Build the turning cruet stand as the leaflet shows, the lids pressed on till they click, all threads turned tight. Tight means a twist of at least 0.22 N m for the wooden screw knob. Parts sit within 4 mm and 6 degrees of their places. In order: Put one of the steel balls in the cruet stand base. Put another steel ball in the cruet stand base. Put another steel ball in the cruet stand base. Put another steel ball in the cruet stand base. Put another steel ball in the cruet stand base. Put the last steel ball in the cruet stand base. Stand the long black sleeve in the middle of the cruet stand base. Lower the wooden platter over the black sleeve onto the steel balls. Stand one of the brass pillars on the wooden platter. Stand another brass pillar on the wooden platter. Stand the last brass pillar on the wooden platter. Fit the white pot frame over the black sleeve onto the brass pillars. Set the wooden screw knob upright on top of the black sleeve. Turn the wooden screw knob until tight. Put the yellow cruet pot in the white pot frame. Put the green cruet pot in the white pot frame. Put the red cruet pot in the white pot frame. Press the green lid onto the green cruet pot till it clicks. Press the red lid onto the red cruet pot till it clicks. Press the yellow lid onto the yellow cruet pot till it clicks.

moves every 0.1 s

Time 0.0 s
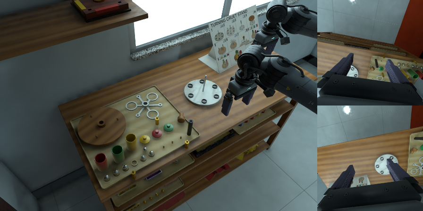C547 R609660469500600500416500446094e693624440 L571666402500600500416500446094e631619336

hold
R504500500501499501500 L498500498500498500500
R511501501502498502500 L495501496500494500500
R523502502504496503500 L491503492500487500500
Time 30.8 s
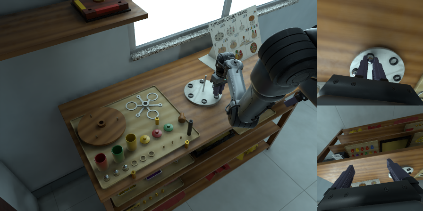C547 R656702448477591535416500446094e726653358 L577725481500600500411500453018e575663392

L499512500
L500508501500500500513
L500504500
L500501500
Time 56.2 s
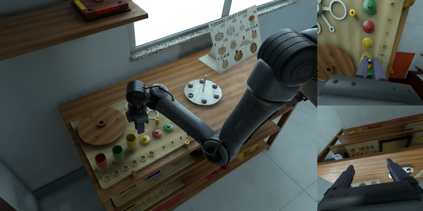C547 R656702448477591535416500446094e726654359 L482705408500600499540500409018e549664358

L540501550501527500500e509503508
L541502550500526500500e509503512
L541503550500526500500e508502515
L540505550501527500500
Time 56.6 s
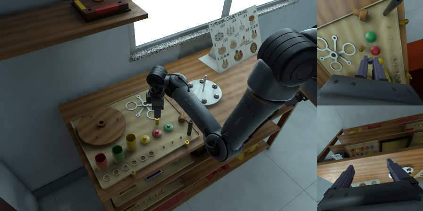C547 R656702448477591535416500446094e726653359 L500706430499600499500499400018e553665362

L539507550501527499500
L540508550500526499500
L539508549500526500500
L540510549501526500500
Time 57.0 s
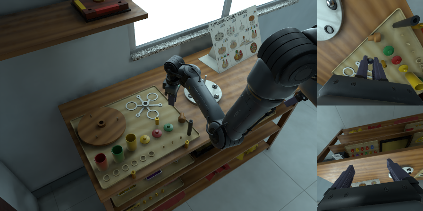C547 R656702448477591535416500446094e726653359 L518710452500600499460499408018e556666373

L540512549501526500500
L540513549501526500500
L538513547501525500500
L535513542500522500500
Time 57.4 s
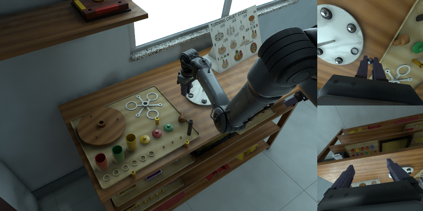C547 R656702448477591535416500446094e726653359 L535716474500600500428500431018e562664387

L529513536500519500500
L518512523501512499500
L509510511501506499500
L503506503500502500500
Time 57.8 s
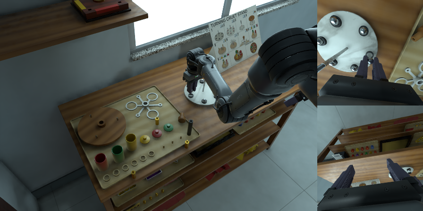C547 R656702448477591535416500446094e726653359 L542721483500600500417500444018e566661396

hold
L500500500500500500500
hold
hold
hold
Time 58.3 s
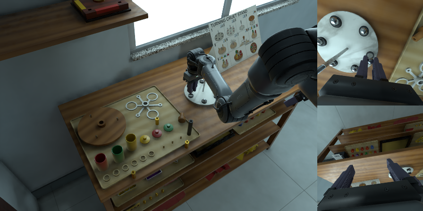C547 R656702448477591535416500446094e726653359 L542721483500600500417500444018e566661396

L499504500
L500508500
L501512500
L500513500
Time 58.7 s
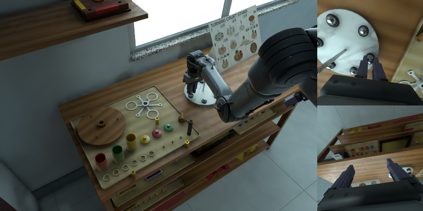C547 R656702448477591535416500446094e726653359 L542725483500600500417500444018e566661397

L500512500
L500509500500500501513
hold
hold
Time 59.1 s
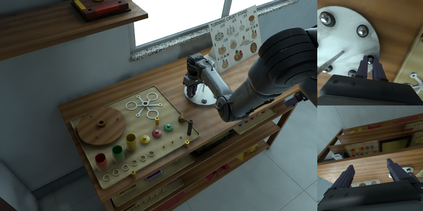C547 R656702448477591535416500446094e726653359 L543728483499600500417499444018e567660397

hold
hold
hold
L500499500
